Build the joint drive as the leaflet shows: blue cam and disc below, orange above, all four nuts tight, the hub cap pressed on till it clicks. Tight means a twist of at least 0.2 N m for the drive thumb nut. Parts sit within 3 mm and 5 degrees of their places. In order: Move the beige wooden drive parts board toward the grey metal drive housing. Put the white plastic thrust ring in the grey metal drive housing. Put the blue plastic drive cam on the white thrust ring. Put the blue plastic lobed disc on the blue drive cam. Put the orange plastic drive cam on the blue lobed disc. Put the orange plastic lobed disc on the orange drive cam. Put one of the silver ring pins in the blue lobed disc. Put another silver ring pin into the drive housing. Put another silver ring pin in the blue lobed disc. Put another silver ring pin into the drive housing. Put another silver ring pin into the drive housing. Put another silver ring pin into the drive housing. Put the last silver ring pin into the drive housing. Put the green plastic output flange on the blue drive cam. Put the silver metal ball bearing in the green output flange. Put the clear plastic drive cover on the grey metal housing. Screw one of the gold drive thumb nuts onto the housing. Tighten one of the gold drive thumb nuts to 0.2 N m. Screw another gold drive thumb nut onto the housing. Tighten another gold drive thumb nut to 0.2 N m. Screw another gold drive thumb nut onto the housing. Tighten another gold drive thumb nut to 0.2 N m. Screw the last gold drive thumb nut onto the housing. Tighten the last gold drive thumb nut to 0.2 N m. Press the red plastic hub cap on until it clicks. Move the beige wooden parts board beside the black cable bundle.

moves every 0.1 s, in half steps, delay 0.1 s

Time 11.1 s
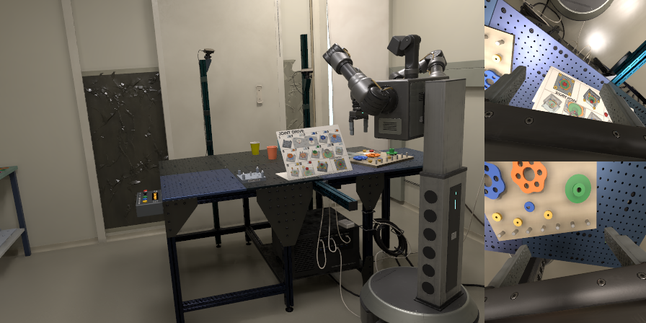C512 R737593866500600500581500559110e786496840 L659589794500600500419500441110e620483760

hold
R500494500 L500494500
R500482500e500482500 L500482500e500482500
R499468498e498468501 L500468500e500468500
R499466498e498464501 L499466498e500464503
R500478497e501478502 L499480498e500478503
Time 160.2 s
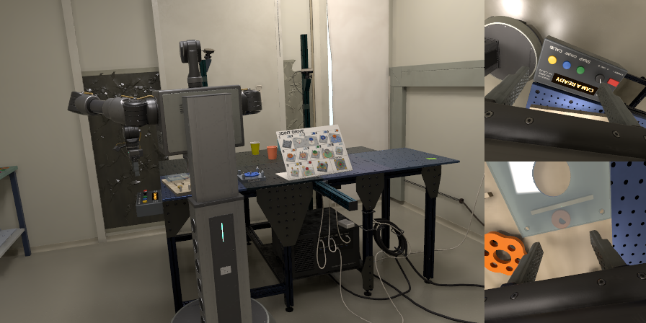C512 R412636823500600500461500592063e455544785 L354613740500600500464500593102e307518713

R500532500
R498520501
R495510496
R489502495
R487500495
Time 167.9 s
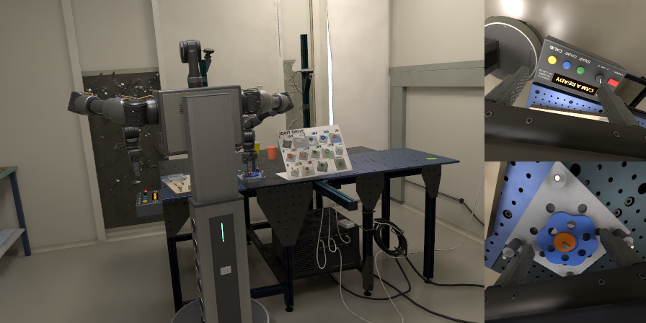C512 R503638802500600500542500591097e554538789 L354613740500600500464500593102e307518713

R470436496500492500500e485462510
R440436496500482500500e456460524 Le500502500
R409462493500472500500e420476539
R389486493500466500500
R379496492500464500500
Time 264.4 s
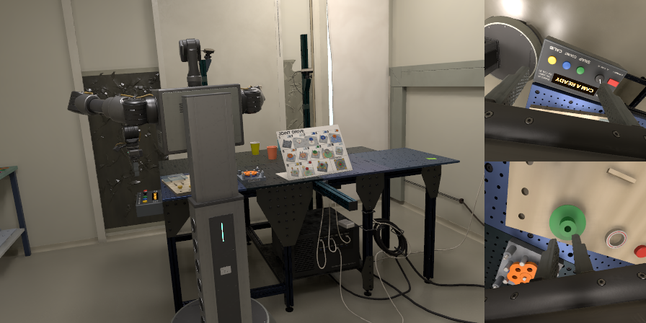C512 R461624798500600500417500556021e514527802 L354613740500600500464500593102e307517713

hold
hold
R500504500500500500521
R500508500
R500512500
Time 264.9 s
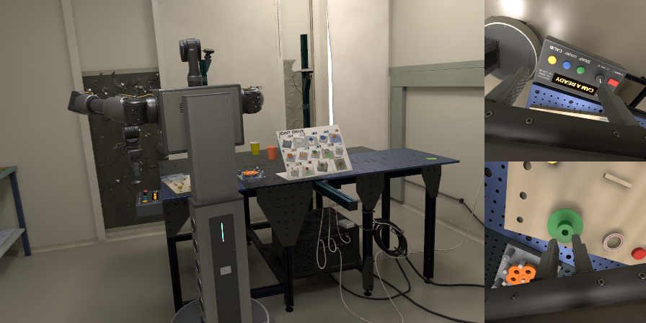C512 R459624798500600500417500556021e513528802 L354613740500600500464500593102e307517713

R502518499
R502524499500502500500
R500530500
R500534500
R500536500
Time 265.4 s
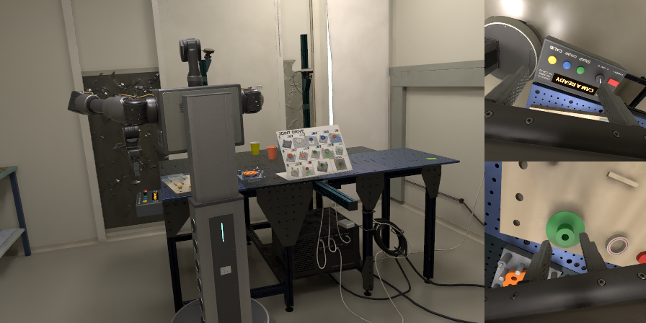C512 R459629798500600500418500557042e513532802 L354613740500600500464500593102e307517713

R500528500
R502520499
hold
hold
hold
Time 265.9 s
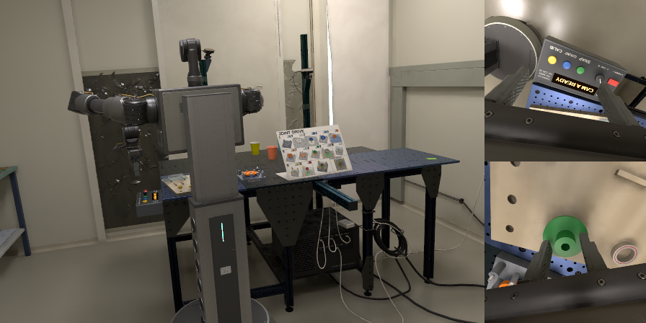C512 R460636798500600500418500557042e512536801 L354613740500600500464500593102e307517713

R498500501501500502476
hold
R500500500500500500500
hold
hold
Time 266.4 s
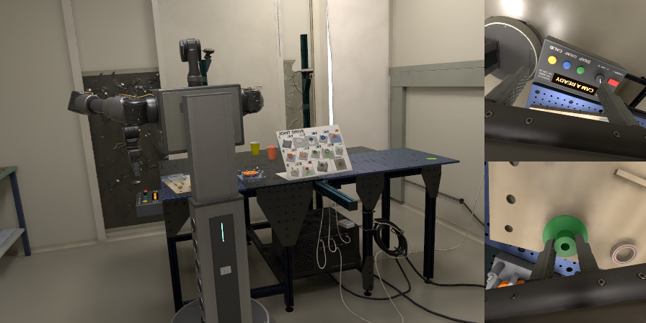C512 R460636798500600500418500557029e512536801 L354613740500600500464500593102e307517713

hold
R500496500
R500490500
R500480500
R502468499
R502456499
R502444499e506456501 Le500498500
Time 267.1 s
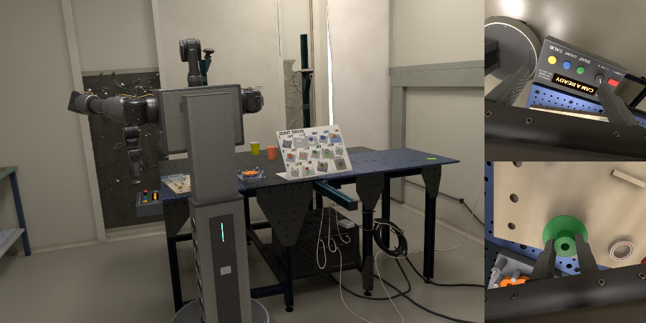C512 R460632798500600500418500557029e513534802 L354613740500600500464500593102e307517713

R516440501500504500500
R540442504500510500500
R569456507500518500500
R596478511500524500500
R610494513500528500500
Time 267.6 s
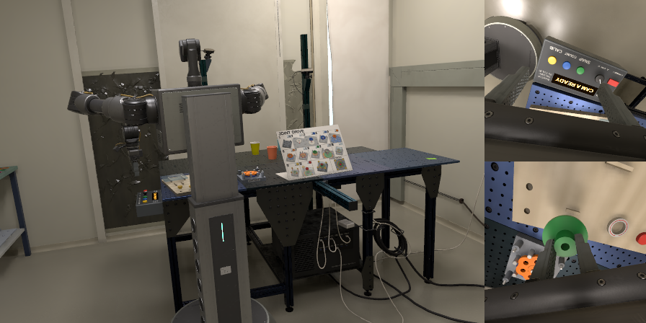C512 R467618799500600501422499563029e523524800 L354614740500600500464500593102e307517713

R618500514500530500500e611498466
R612506513500528500500e607500461
R600514510500524500500e594508460
R579526508499520498500e564518469
R551540506499514498500e534522483
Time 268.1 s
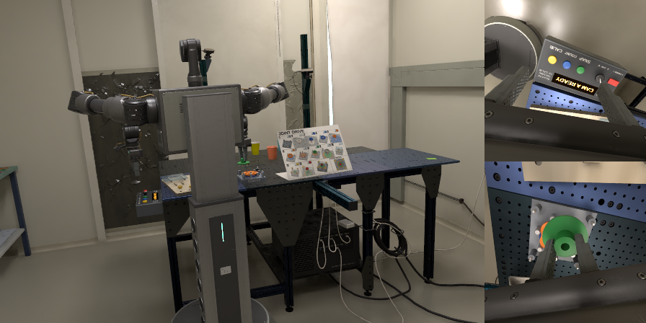C512 R496618801499600501440499580029e550524791 L354613740500600500464500593102e307517713

R524544503
R508534501
R500518500
hold
hold
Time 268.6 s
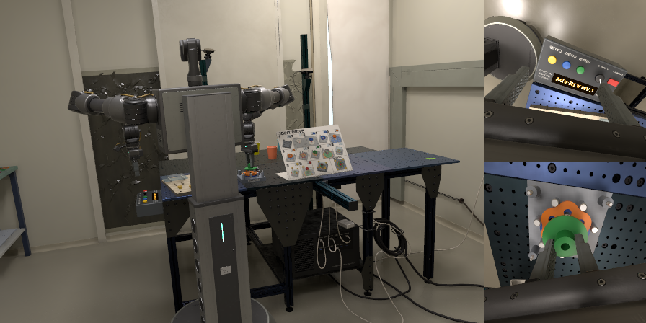C512 R503627802500600500445500583029e555529789 L354614740500600500464500593102e307517713

hold
R500500500
hold
R500504500
R500508500
R500510500
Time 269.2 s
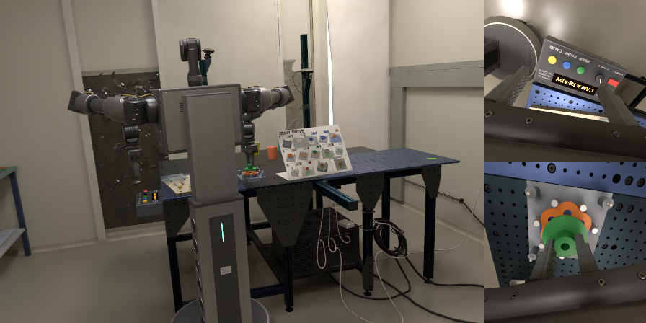C512 R503628802500600500445500583029e555529789 L354613740500600500464500593102e307517713

R500510500
R500508500
R500508500
R500508500
R500510500
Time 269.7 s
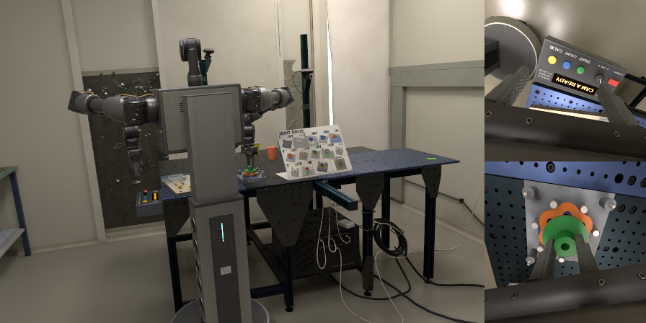C512 R503630802500600500445500583029e554531789 L354613740500600500464500593102e307517713

R500510500
R499510498
hold
hold
R500500500
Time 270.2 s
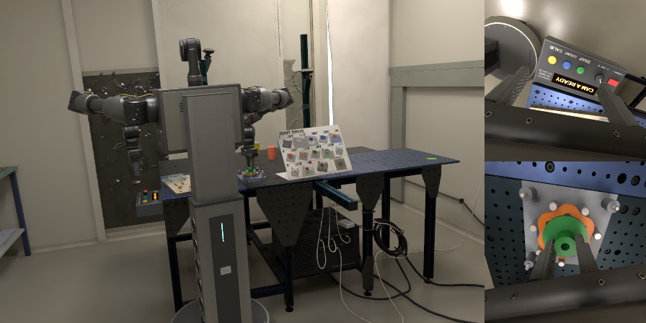C512 R503633802500600500445500583029e554532790 L354613740500600500464500593102e307517713

hold
hold
R500500500500500500527
hold
hold
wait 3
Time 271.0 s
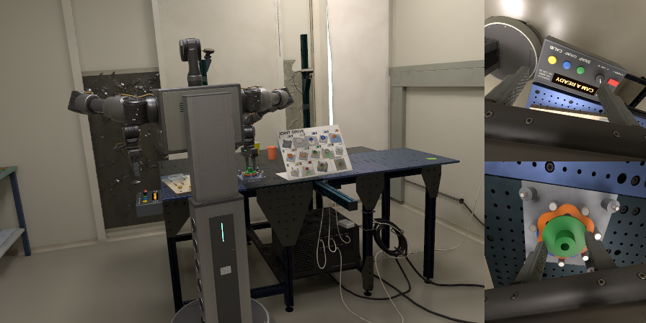C512 R503633802500600500445500583056e554533790 L354613740500600500464500593102e307517713

R500490500
R500470500
R479456508
R442450522
R408460536500502500500
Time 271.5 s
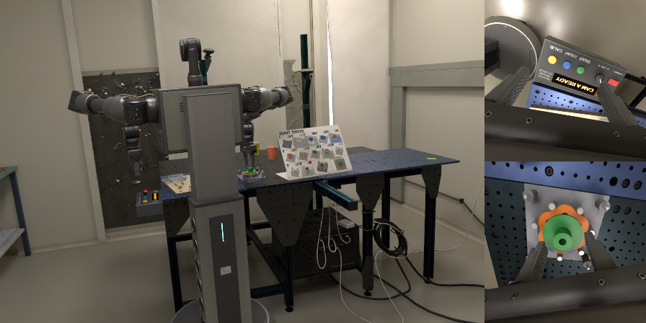C512 R500626803500600501445499583056e553530790 L354613740500600500464500593102e307517713

R390480541499504498500e391484543
R382496544499504498500e378494540
R380500546500504500500e377500531
R382500544
R385502542501502502500
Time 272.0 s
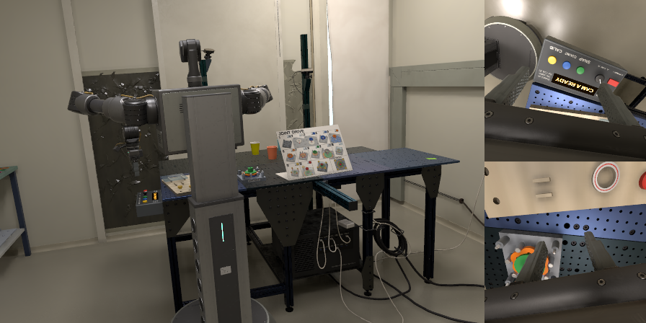C512 R471622815500600500448500585056e526527800 L354613740500600500464500593102e307517713

R395512538503502500500
R415526533503504500500
R446536521
R475536510
R495524503
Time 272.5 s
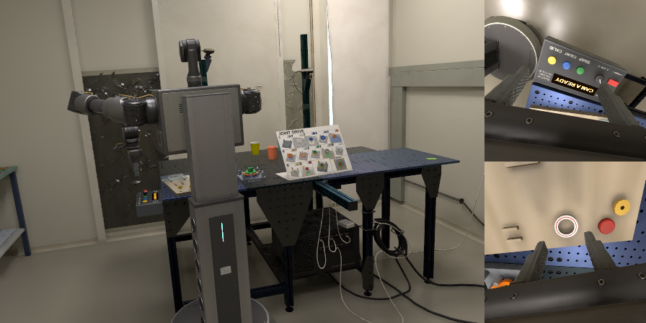C512 R449628824500600500449500586056e500532802 L354614740500600500464500593102e307517713

R501510502
R500502500
hold
hold
R502516499499500498500
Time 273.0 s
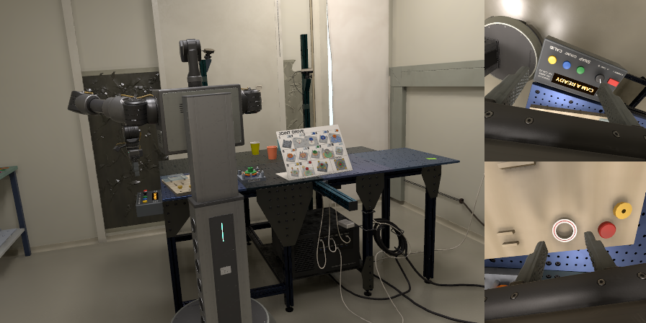C512 R449630824500600501449499586056e499534801 L354613740500600500464500593102e307517713

R502532499
R500548497
R500550500500498500500
R500542500
R500526500
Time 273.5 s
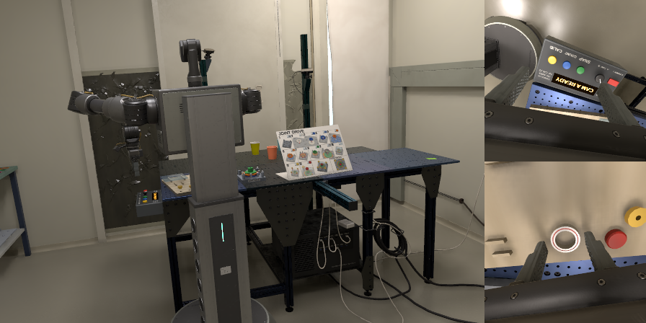C512 R449640824501600500449500586056e496540801 L354613740500600500464500593102e307517713

R500512497
hold
R500500500
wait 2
R500500500500500500476
hold
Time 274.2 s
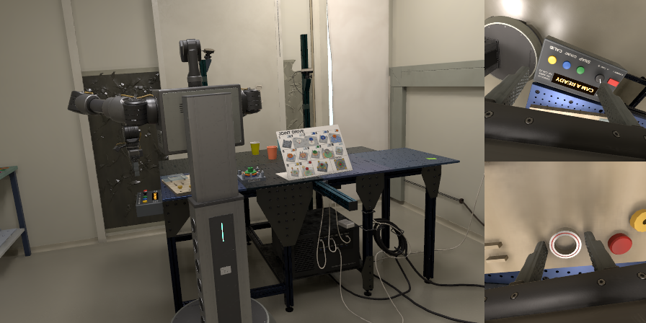C512 R449643824501600500449500586056e495542800 L354613740500600500464500593102e307517713

hold
hold
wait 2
R500496500
R500490500
R500478500500500503500
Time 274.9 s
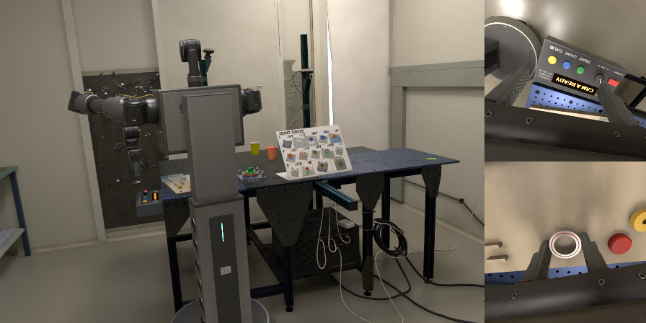C512 R449642824501600500449500586043e495542800 L354613740500600500464500593102e307517713

R500468500e506470505
R502454499e509466506
R502444499e509460506
R510436497e520458508
R525430490
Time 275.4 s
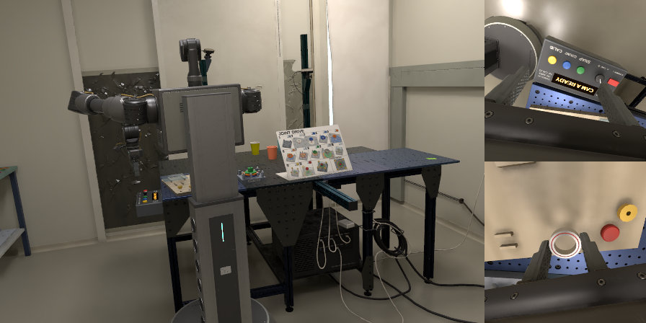C512 R449631824499600500449500586043e498535801 L354613740500600500464500593102e307517713

R554442479
R583466468
R603488462
R613498459
R614500456
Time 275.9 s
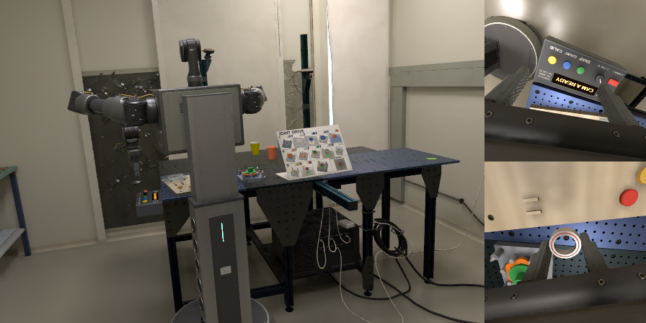C512 R467621816499600500449499586043e518527801 L354613740500600500464500593102e307517713

R614500456e610494471
R608500458499500498500e600490468
R597502461
R583508468
R568520474
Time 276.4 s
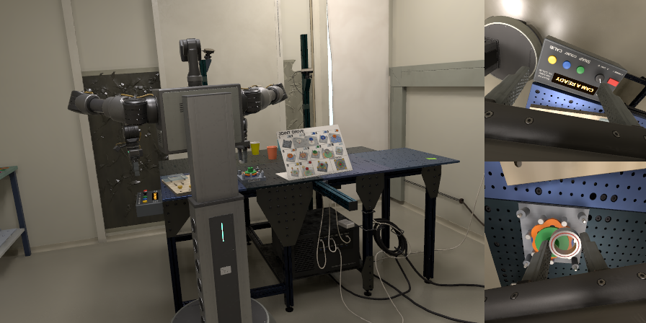C512 R495622805500600500449500586043e546526793 L354613740500600500464500593102e307517713

R544522483
R519522492
R506518498
R500508500
hold
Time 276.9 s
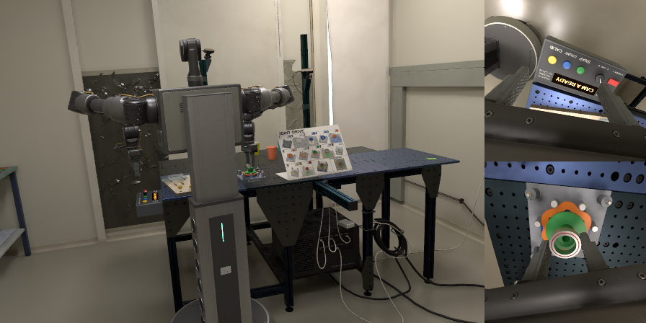C512 R503627802500600500449500586043e555529789 L354613740500600500464500593102e307517713

hold
hold
R500502500
R498506501502500499500
R498510501
R500510500
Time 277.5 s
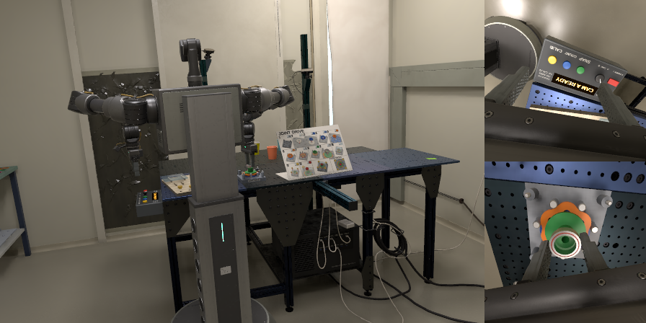C512 R503628802500600500449500586043e554530789 L354613740500600500464500593102e307517713

R500510500
R500510500
R500510500
R500510500
R500510500
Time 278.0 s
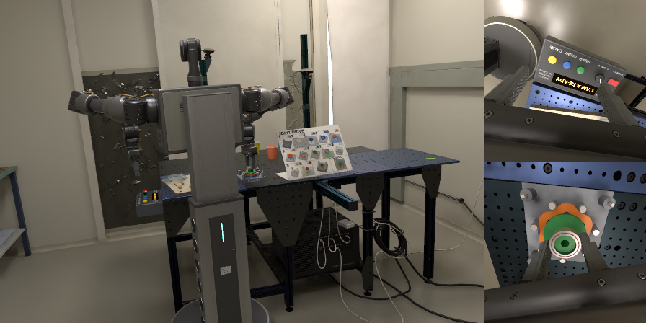C512 R503631802500600500449500586043e554531789 L354613740500600500464500593102e307517713

R499510498
R499510498
R500510500
R500510500
R500510500
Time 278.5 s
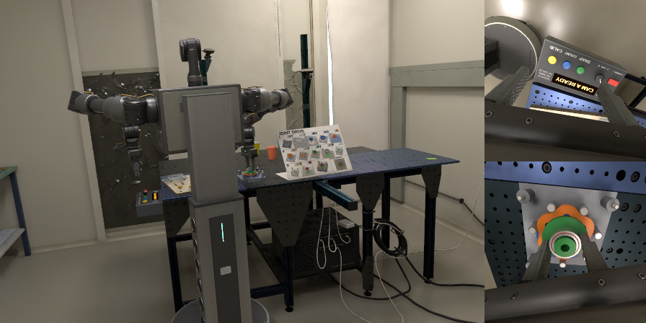C512 R503634802500600500449500586043e553533790 L354613740500600500464500593102e307517713

hold
R502502499
hold
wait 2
R500500500500500500517 L500500500500500500460
L500500500500500500460
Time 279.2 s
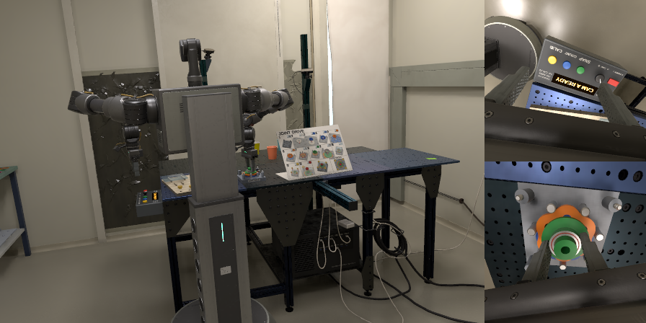C512 R503635802500600500449500586043e553534790 L354613740500600500464500593102e307517713

L500500500500500500460
L500500500500500500460
hold
hold
hold
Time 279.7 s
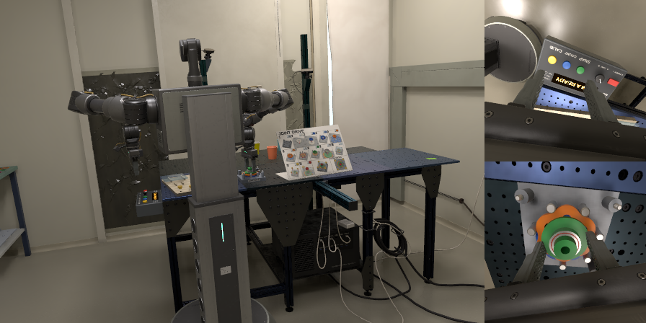C512 R503635802500600500449500586060e553534790 L354613740500600500464500593060e307517713

hold
R500490500 L501500504
R500474500 L504500512
R487456502 L508500529
R463438507500502500500 L511502546
R433444513500504500500e445464527 L513504564500498500500
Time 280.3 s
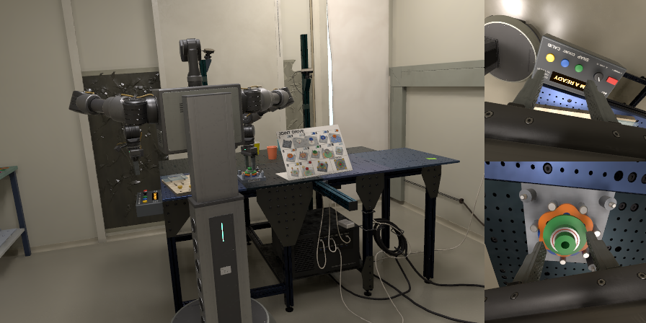C512 R502630802500600501449500586060e553532790 L355613743500600500464500593060e308517715

R406470520500504500500e417478539 L514506576
R390492521499504498500e395492542 L516506584
R383500522500504500500 L517504586
R386502522500504500500 L517506583500498500500
R386498522500506500500 L519502585
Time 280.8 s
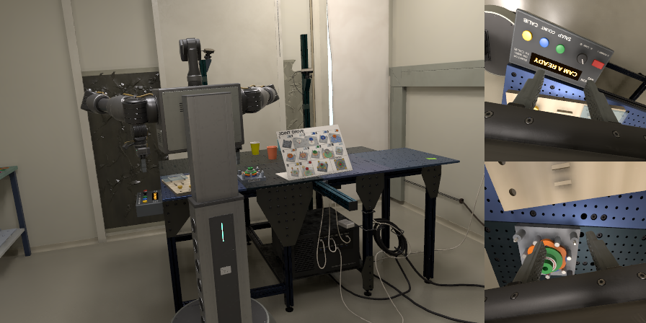C512 R478623807500600500452500588060e532527799 L359615763500600499464501593060e318518727

R386498522 L519504585503498500500
R386500522501504502500 L517504583
R386500522501504502500e388502498 L517506583
R387500521500506500500e383502490 L517504583501498502500
R386498522e378504484 L517506583
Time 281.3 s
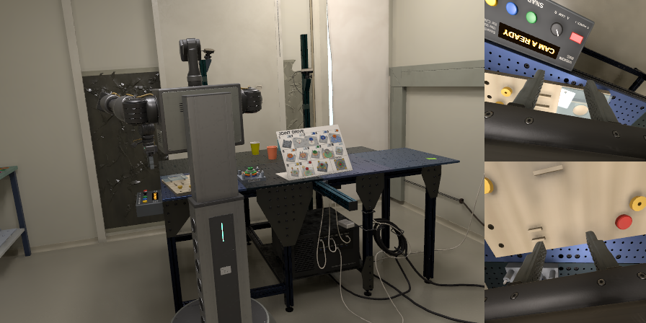C512 R448623814500600500456500590060e502529802 L364616785500600500462500593060e333521739

R386500522501504502500e379506475 L516510582
R387500521501504502500 L514524568
R390500521503504500500 L510536549500498500500
R403510519503504500500 L506544530
R426526513 L502544513
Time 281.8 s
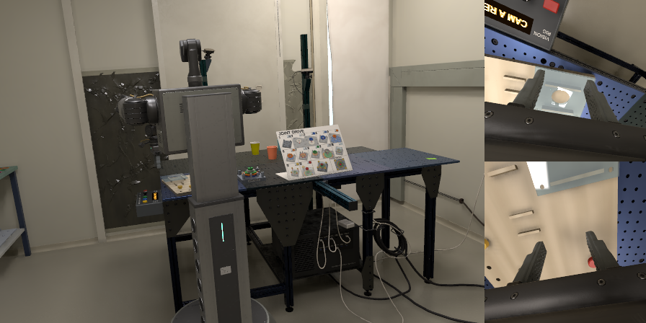C512 R419623820500600500459500591060e469531794 L368621804500600499461501592060e352527750

R455532510500502500500 L500534503503500500500
R477530506 L500524500
R493520505503500500500 L500514500
hold
hold
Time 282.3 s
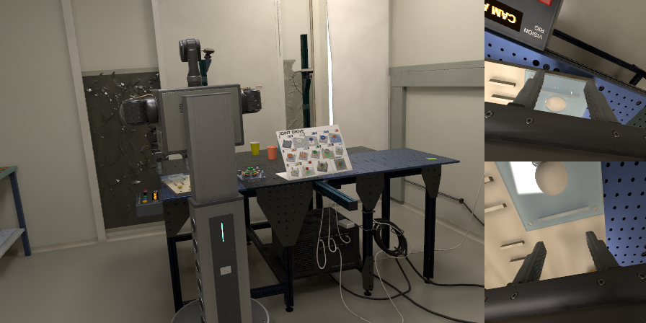C512 R407629822500600500461500592060e450540782 L368629806500600500461500592060e356534751

hold
hold
hold
hold
R500516500 L502514499
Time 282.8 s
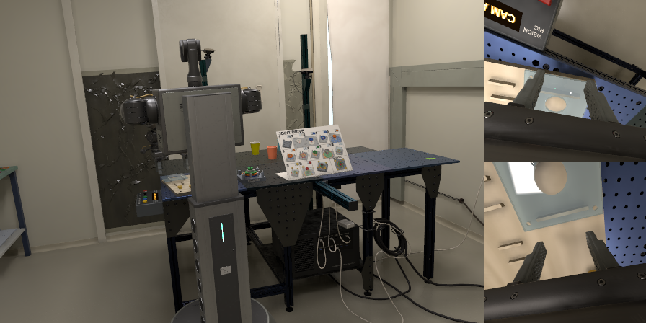C512 R407629822500600501461499592060e451540783 L368629806500600500461500592060e356534751

R499532498498500501500 L502530496
R498544497 L502544496
R498548497 L499548498500498500500
R499538498 L500540500
R499524498 L502526499
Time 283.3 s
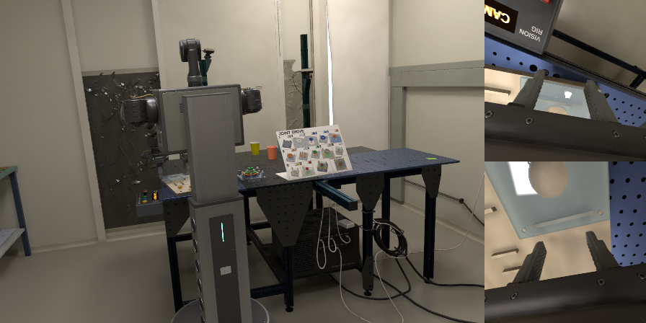C512 R407637822500600500461500592060e447547779 L369637805500600500460500592060e358540751

R500510500 L502510499
hold
hold
R497500500 L502500503
R493500497500498497500 L509500506
